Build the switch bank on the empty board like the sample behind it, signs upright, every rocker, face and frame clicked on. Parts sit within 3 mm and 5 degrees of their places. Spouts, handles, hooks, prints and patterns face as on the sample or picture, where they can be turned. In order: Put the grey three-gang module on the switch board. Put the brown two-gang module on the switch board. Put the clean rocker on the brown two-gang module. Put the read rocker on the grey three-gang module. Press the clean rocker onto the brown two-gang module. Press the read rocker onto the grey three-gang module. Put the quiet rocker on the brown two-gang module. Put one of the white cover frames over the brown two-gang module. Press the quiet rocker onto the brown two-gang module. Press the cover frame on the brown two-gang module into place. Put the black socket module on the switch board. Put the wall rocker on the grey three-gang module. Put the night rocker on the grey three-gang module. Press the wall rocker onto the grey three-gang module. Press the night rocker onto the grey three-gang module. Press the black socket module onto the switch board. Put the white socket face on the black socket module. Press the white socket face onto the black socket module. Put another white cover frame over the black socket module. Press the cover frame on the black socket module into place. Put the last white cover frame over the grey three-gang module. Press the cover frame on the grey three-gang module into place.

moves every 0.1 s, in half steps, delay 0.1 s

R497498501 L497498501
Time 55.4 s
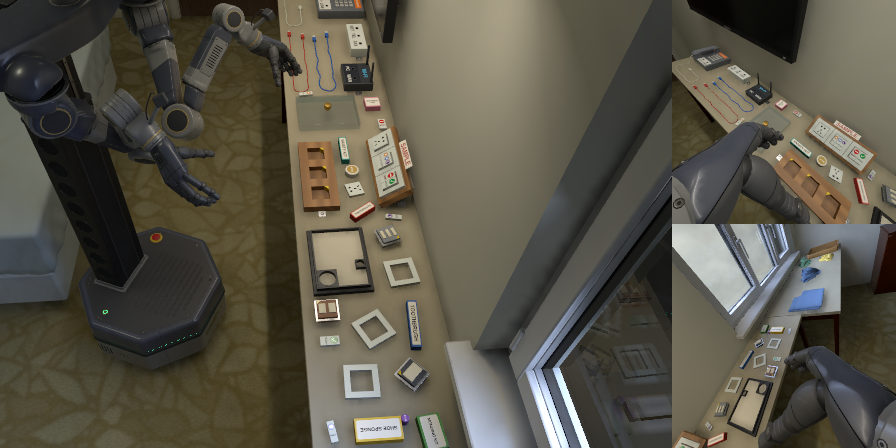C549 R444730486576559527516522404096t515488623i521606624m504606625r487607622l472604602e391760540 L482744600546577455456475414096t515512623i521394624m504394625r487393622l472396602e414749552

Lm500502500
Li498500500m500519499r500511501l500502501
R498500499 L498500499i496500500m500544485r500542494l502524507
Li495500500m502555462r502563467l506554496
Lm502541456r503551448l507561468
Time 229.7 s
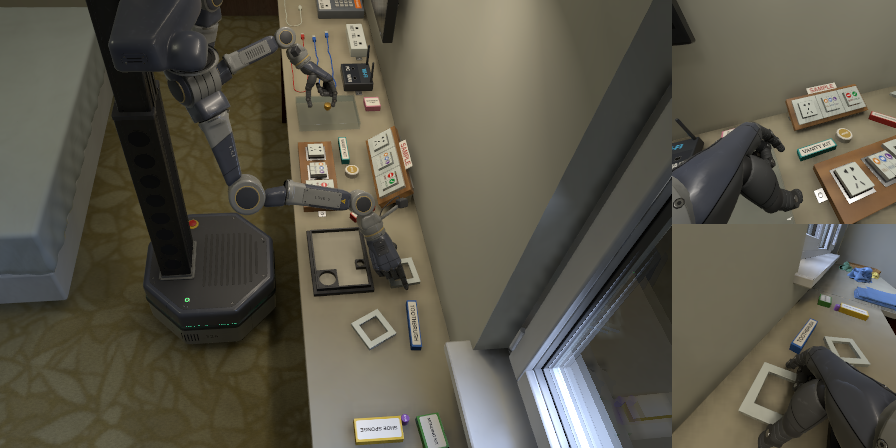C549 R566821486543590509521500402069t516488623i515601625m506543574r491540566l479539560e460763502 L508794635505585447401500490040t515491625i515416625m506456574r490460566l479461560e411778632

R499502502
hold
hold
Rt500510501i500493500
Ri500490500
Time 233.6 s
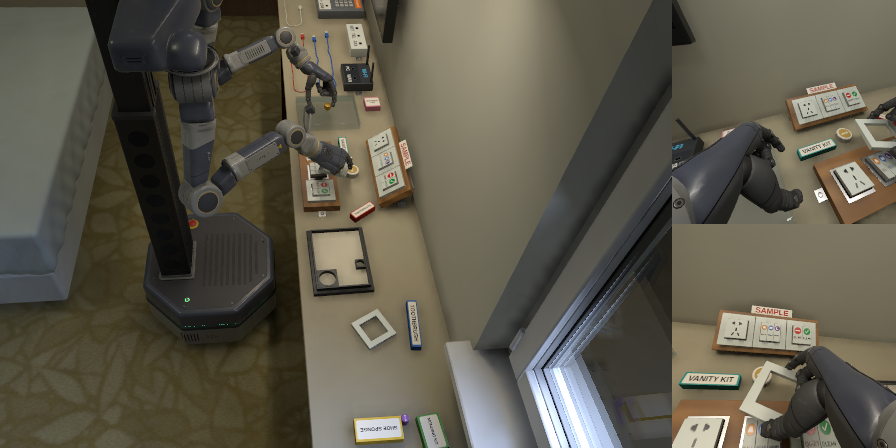C549 R517804579508590543598500482056t517499625i514594626m506545563r490543556l478542551e430773508 L507794635505585447401500490040t515491625i515416625m506456574r490460566l479461560e412778633

R454504581502470501500
R460508572502474501500e506508524
R466510562500476500500
R473508548500482500500
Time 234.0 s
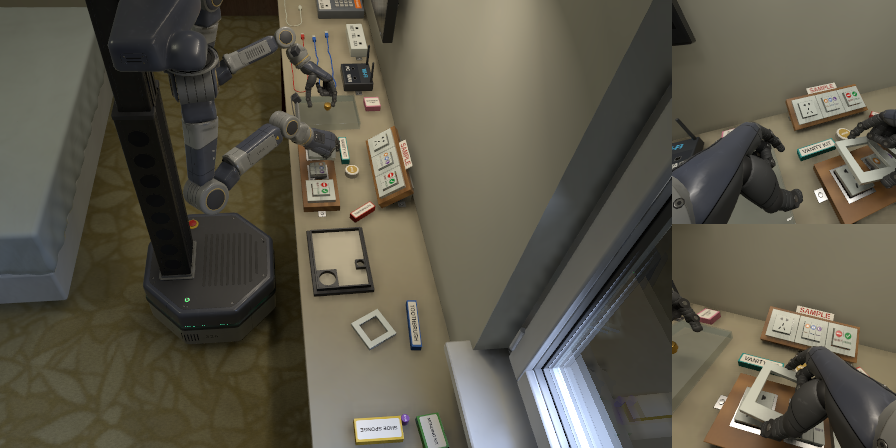C549 R508806595498590544600500503056t517499625i514594626m506545563r490543556l478542551e432774512 L507794635505585447401500490040t515491625i515416625m506456574r490460566l479461560e411778633

R482506532500488500500t499518501
R489502517
R496500505500498500500
hold
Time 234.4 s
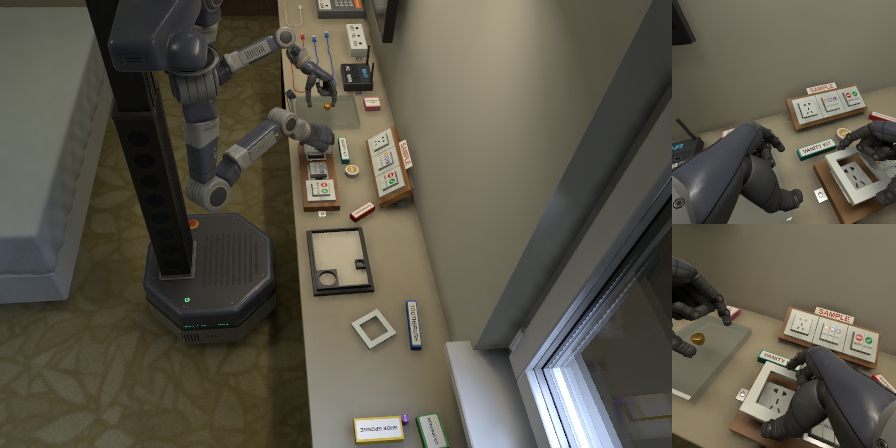C549 R505807600496590543600501509056t516499625i514594626m506545563r490543556l478542551e433775514 L507794635505585447401500490040t515491625i515416625m506456574r490460566l479461560e411778633

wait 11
R498500499
hold
hold
hold
hold
hold
Rt499518501i502480501
hold
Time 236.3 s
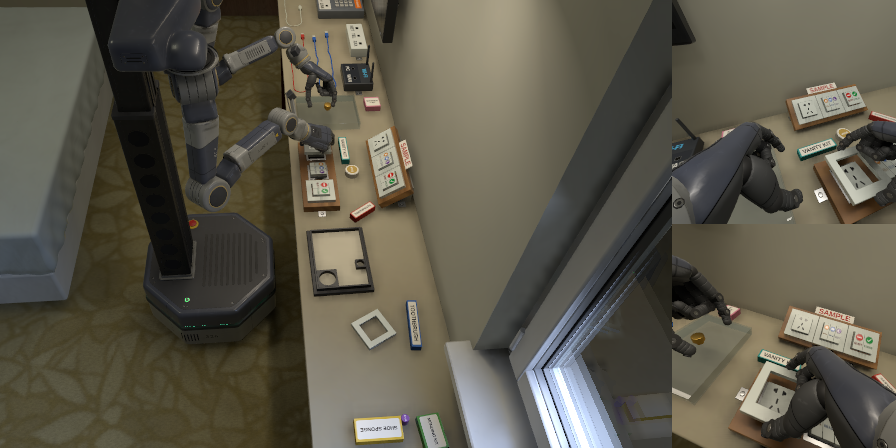C549 R505807600496590543600501509056t515499625i515594626m506545563r490543556l478542551e433775514 L507794635505585447401500490040t515491625i515416625m506456574r490460566l479461560e411778633

hold
R496502499502498501500
R493506497502496501500
R493508495
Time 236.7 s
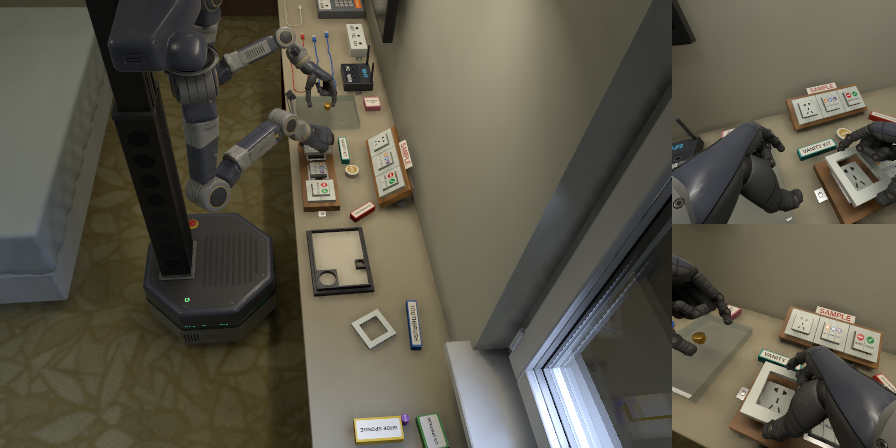C549 R505808599495590544599501510056t514498625i516594626m506545563r490543556l478542551e433775512 L507794635505585447401500490040t515491625i515416625m506456574r490460566l479461560e411778633

R496508499
R498510499t502518501
R498512499
R500514500
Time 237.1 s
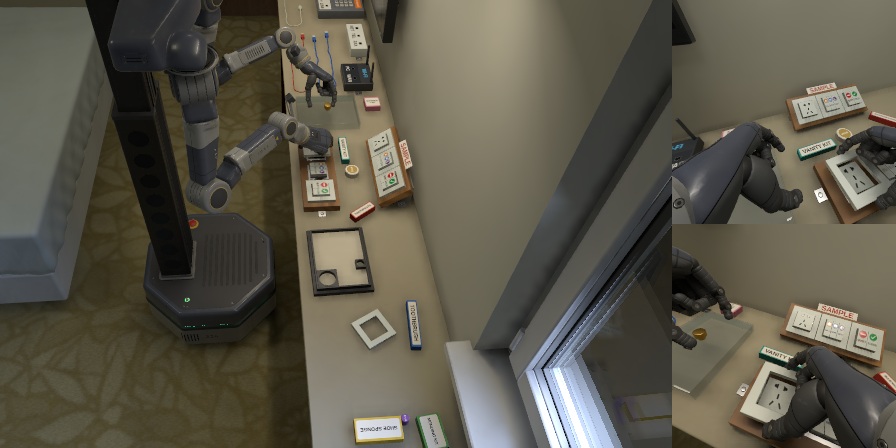C549 R504810599494590544599501511056t515498625i516593626m506545563r490543556l478542551e433774511 L507794635505585447401500490040t515491625i515416625m506456574r490460566l479461560e411778633

R500514500
R498514499
R498512499
R497512501
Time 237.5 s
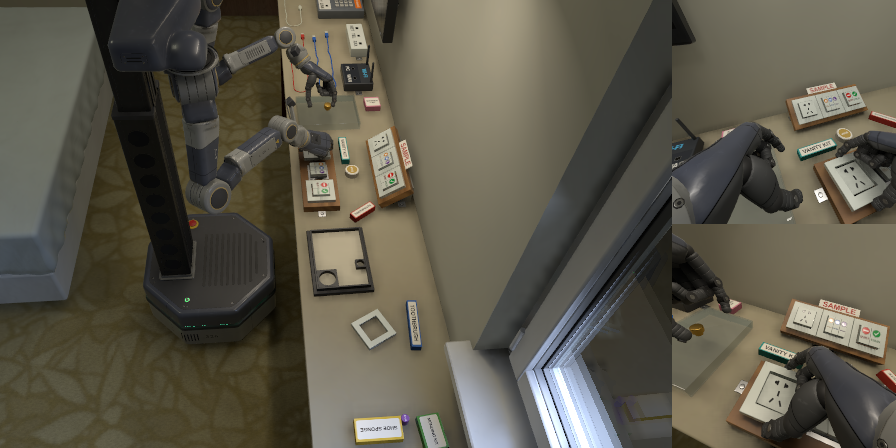C549 R505813599495590544599501511056t515498625i516593626m506545563r490543556l478542551e433774511 L507794635505585447401500490040t515491625i515416625m506456574r490460566l479461560e411778633

R497512501
hold
hold
hold
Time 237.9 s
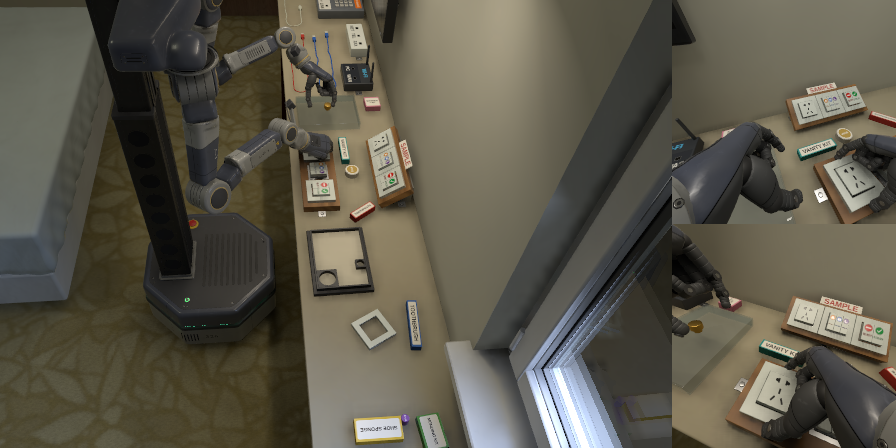C549 R505815599494590544599501511057t516498625i515594626m506545563r490543556l478542551e433774511 L507794635505585447401500490040t515491625i515416625m506456574r490460566l479461560e411778633

Rt501509501i500490501
Rt500501500i500499500
Rt500499500i500501500
Rt500498500i500503500
Rt500497500i500503500
Rt500497500i500503500
R498500499i500503500m500499504r500499502l500499501
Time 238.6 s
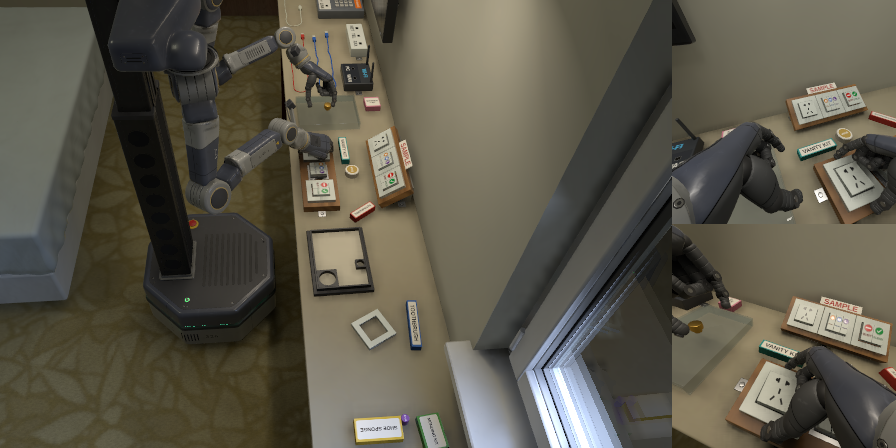C549 R505815599494590544599501511062t515494624i515598626m506545563r490543556l478542551e433774511 L507794635505585447401500490040t515491625i515416625m506456574r490460566l479461560e411778633

Rm500499507r500498506l501498505
Ri500501500m500499507r500499504l500499504
Rm500500506r500498504l501498504
R498496499i500501500m500500504r500499505l501499504
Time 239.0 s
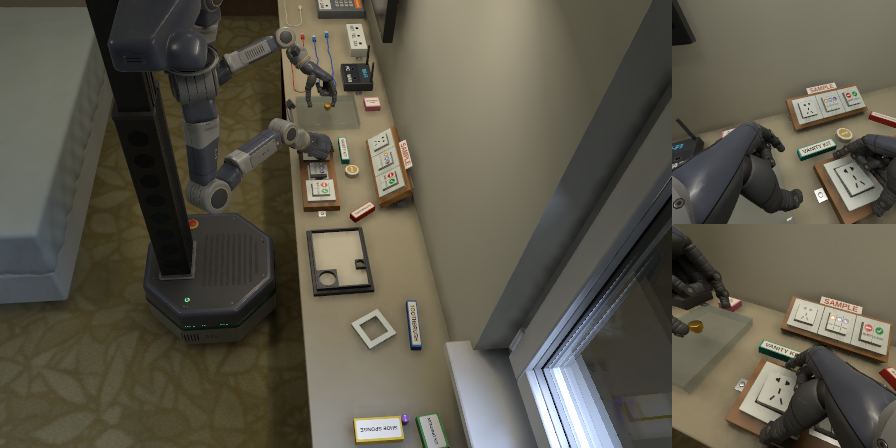C549 R505815599494590544599501511064t515493624i515600625m506543570r490541560l478540555e433774511 L507794635505585447401500490040t515491625i515416625m506456574r490460566l479461560e411778633

R498490499m500500503l501499504
R498484499r500501503
R498482499r500500502
R497486501494500498500t500509500i500494500r500500501l500500501
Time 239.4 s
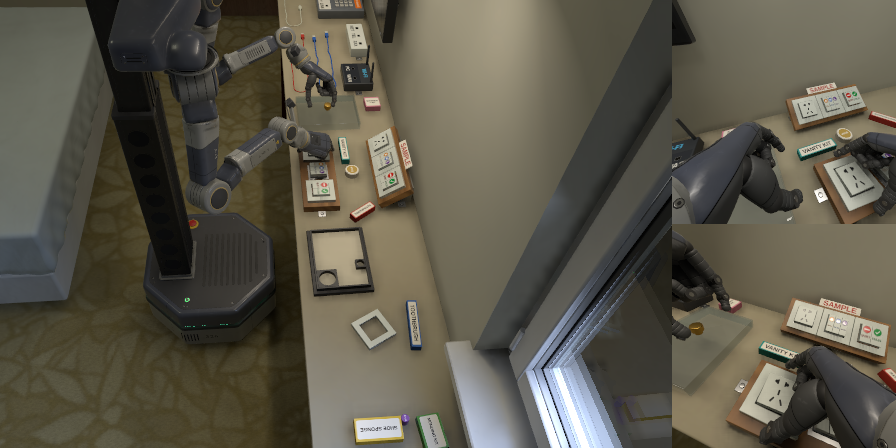C549 R505813599495590544599501511064t515493624i515600626m506543574r490540565l479539559e434774511 L507794635505585447401500490040t515491625i515416625m506456574r490460566l479461560e411778633

R497490503486500497500t500512500i500490500
R498494506477500498500t500511500
R499498508469500497500
R497498507463500495500t500505500i500494499
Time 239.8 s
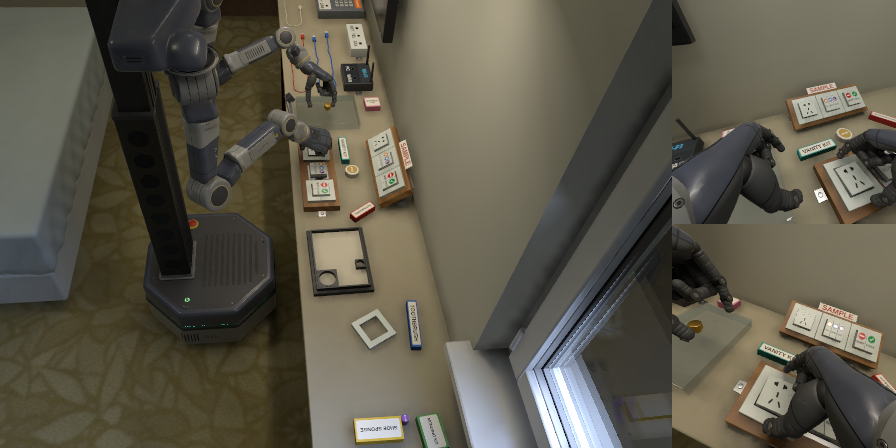C549 R505811599496595532599501511047t515505624i515590626m506543574r490540566l479539560e431777522 L507794635505585447401500490040t515491625i515416625m506456574r490460566l479461560e411778633

R495498507462502494500t500505500i500499500
R496498505465502495500t500511500i500493501m500500498r500500498l500501498e448500609
R497498503472500496500t499500500i500499500m500500501r500500501l501500500
R500498500482500497500t500504500i500493500m500500499r500500499l500500499
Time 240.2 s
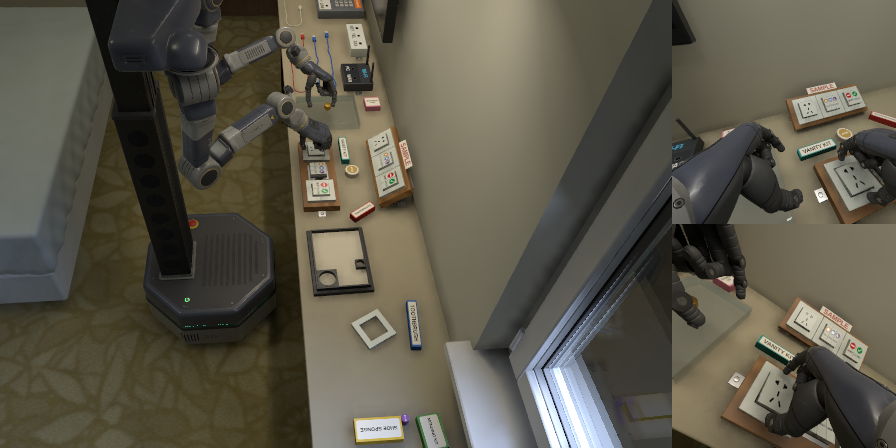C549 R504811600499600506600500510037t515513625i515585626m506543573r490540565l478539559e421778544 L507794635506585447401500490040t515491625i515416625m506456574r490460566l479461560e411778633

Rt500496500i500502499m500500501r500500501l500500501
Rt500503500i500498500
Rt500497500i500502500
hold
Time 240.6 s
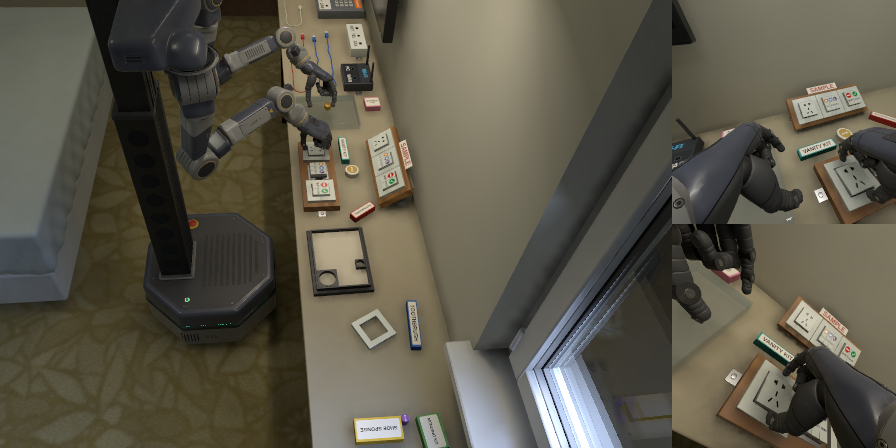C549 R504811600500600501600500510036t515512625i515583626m506543574r490540566l478539559e421777546 L508794635505585447401500490040t515491625i515416625m506456574r490460566l479461560e411778633

R497502501
R497506501
R498510499
R499514497
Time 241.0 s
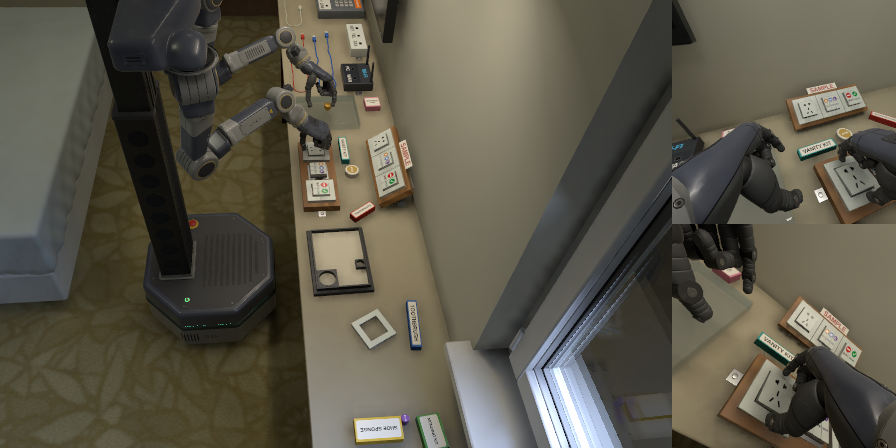C549 R504812600500600501600500510039t515509625i515584626m506543574r490540566l478539560e421777545 L507794635505585447401500490040t515491625i515416625m506456574r490460566l479461560e411778633

R499518497
R499526497498500499500
R499532497i500501500
R499536497
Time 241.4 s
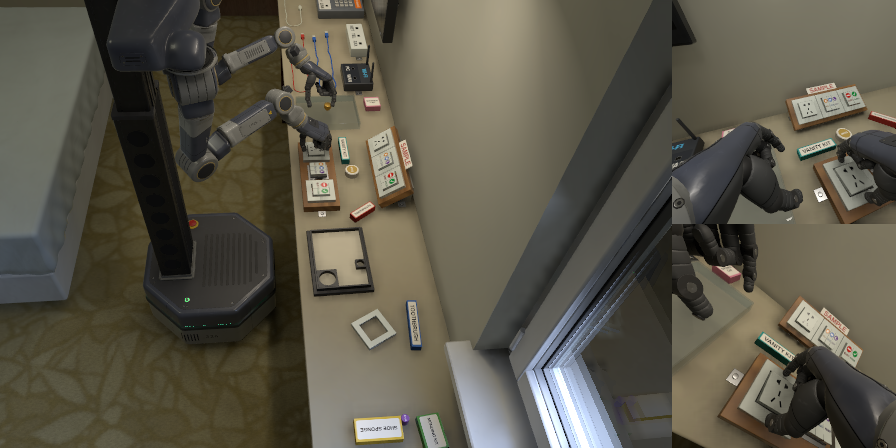C549 R504813600501600501599499510040t515509624i515584626m506543574r490540566l478539560e421777545 L507794635506585447401500490040t515491625i515416625m506456574r490460566l479461560e411777633

R499536497
Rt501501501i500501500
hold
Rt502502501
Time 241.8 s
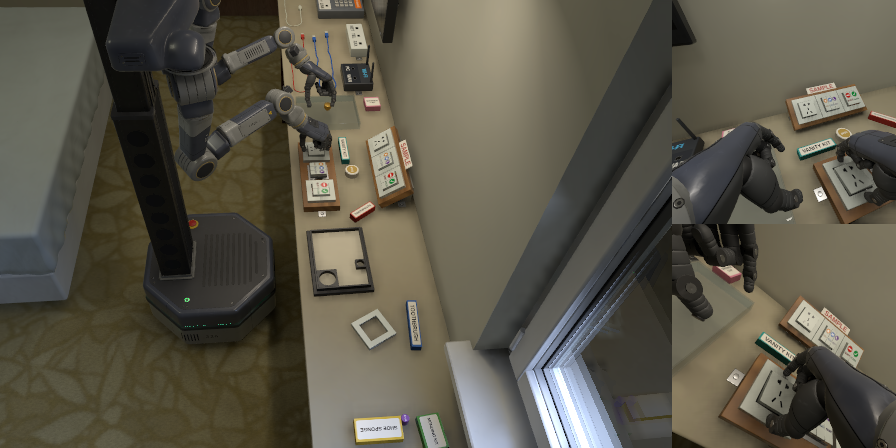C549 R504813600501600502599499510040t514509624i515584625m506543574r490540566l478539560e421777546 L507794635506585447401500490040t515491625i515416625m506456574r490460566l479461560e411778633

hold
R500534496t502497500i501506500
R500528496t502496500i501507500
R498514495t502495500i501508500
R499498491497502501500i501509500
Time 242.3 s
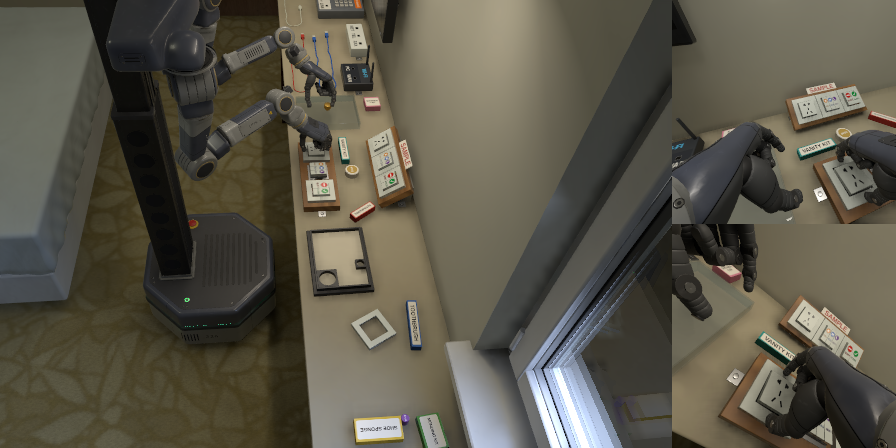C549 R504813600500600501599500510041t515508624i516585625m506543574r490540566l478539560e421778545 L507794635506585447401500490040t515491625i515416625m506456574r490460566l479461560e411778633

R503480480500504500500t501490500i500513499
R508464462503508499500t500487500i500517498
R511464438504512500500t499484499i499514498
R515470416506514500500i500507499
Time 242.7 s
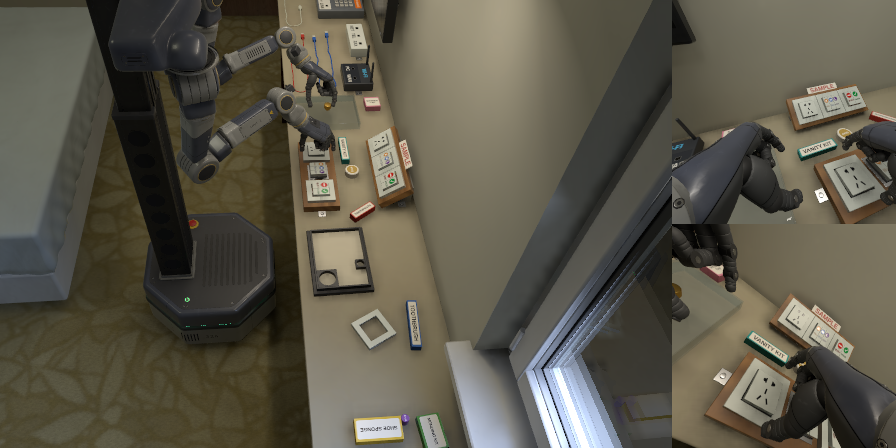C549 R506807592500600502600500504067t516492624i515605624m506543574r490540566l478539560e423778540 L508794635505585447401500490040t515491625i515416625m506456574r490460566l479461560e412778633

R520478401508518501500e556494374
R523486393509520499500t500499500e546480372
R521494388509522499500e520472384
R518496389508520501500e498468403
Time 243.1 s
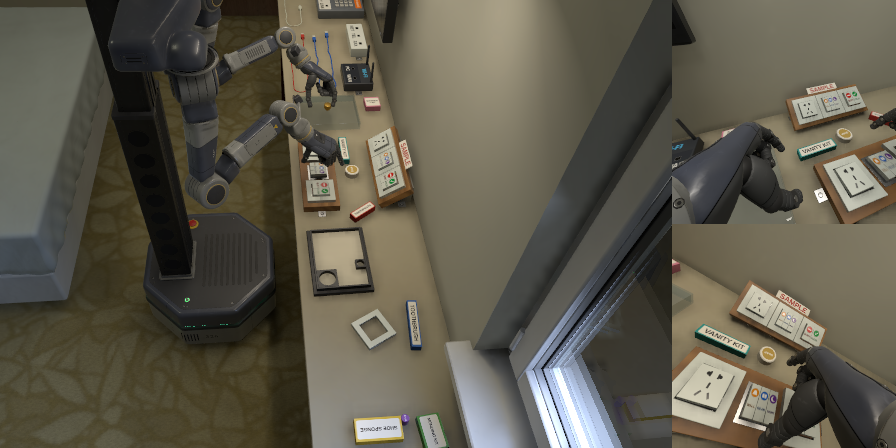C549 R511804569502600509599499489072t515487623i516606624m506543574r490540566l478539560e432775512 L508794635505585447401500490040t515491625i515416625m506456574r490460566l479461560e412778633

R520498390508520501500e481468425
R520500390509522499500e474466434
R520502390508522497500e480458428
R522500391508520497500e487446420
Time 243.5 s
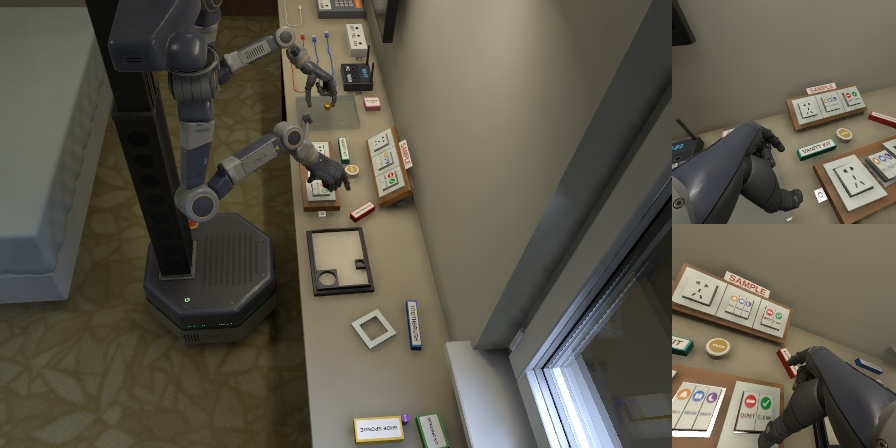C549 R516804545505599515596500473072t515488623i516606624m506543574r490540566l478539560e427766495 L507794635506585447401500490040t515491625i515416625m506456574r490460566l479461560e412778633

R523500389507520498500e488446431
R523500389508522497500e478456451
R522500391508522497500e482452452
R520500392508520497500e486454458
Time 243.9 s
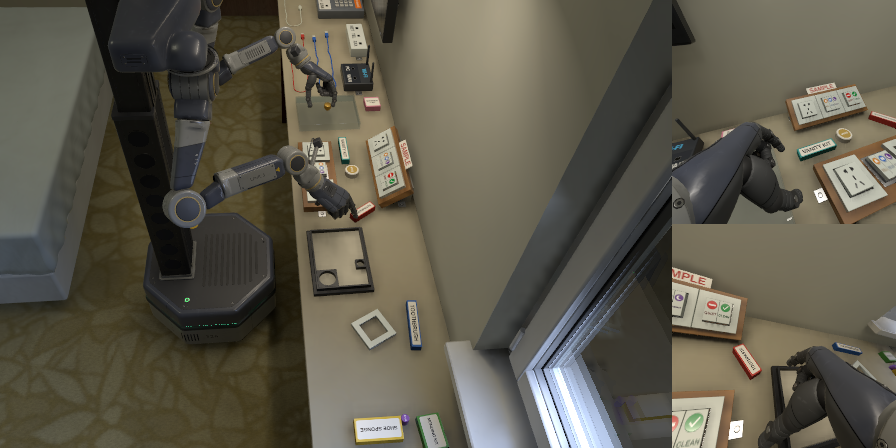C549 R521804521509598520591500458072t515488623i516606624m506543574r490540566l478539560e424755482 L507794635505585447401500490040t515491625i515416625m506456574r490460566l479461560e412778633

R522498391508520497500e483468472
R521500393508522495500e485478484
R520500392507522494500e488480487
R520500392506522496500e494482487
